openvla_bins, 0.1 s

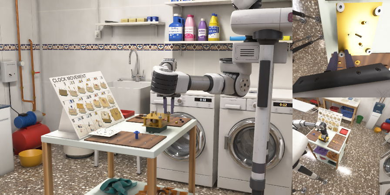R 110 67 1627, 0 99 16, -98 -3 21, 22. Base. Camera 403, 0 -99 -16

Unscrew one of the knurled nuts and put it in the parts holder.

128 128 128 128 172 135 50 128 128 128
